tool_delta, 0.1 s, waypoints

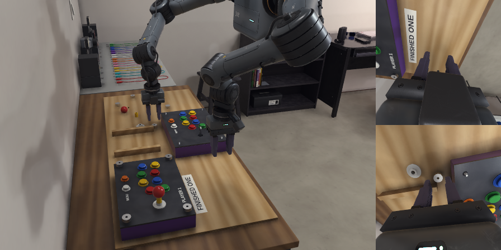R -153 655 1332, 0 100 0, 97 0 24, 33. L 106 578 924, 0 100 0, 97 0 25, 40. Base. Camera 720, 0 46 89, 100 0 0

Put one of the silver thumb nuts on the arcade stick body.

R500500525500500500500 L500500500500501501500 B500500500
